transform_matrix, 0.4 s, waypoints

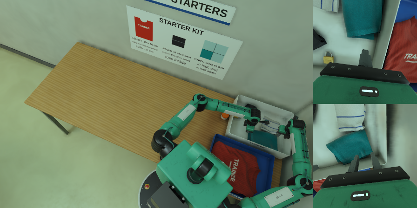R 793 -240 996, 12 -10 -99, 42 -90 14, 37. L 683 -62 936, 4 -24 -97, -91 -40 6, 0. Base. Camera -204 25 2303, 34 34 -88, 74 -67 3
right matrix: 0.901 0.417 0.121 0.793 0.429 -0.898 -0.099 -0.240 0.067 0.141 -0.988 0.996; gripper: 0.037
left matrix: 0.405 -0.914 0.036 0.683 -0.885 -0.402 -0.235 -0.062 0.229 0.063 -0.971 0.936; gripper: 0.000
base: 0.000 0.000 0.000

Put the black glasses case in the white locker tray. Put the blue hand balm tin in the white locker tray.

right matrix: 0.900 0.417 0.125 0.784 0.428 -0.900 -0.082 -0.228 0.078 0.127 -0.989 1.012; gripper: 0.040
left matrix: 0.394 -0.913 0.108 0.684 -0.877 -0.408 -0.255 -0.047 0.277 0.006 -0.961 0.961
